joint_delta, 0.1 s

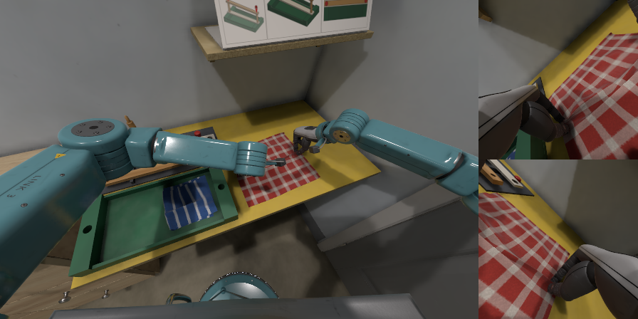R joints 71 54 -70 101 53 -54 31, 581 -239 15, 0 0 -100, 94 35 0, 0, tips 15 36 125, 17 50 125, 7 45 63. L joints 90 6 -99 99 42 -98 116, 494 -12 15, 0 0 -100, -94 -35 0, 0, tips 15 -36 125, 17 -51 125, 6 -45 63. Torso joints 211. Base. Head -2 52. Camera 184 -2 477, 62 -2 -79, -4 -100 0

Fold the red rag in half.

R515499504502513484496500t501513496i502488495m500500500 L521506504507519498495500t501488496i502512495m500500500 T501 B500500500 E500499
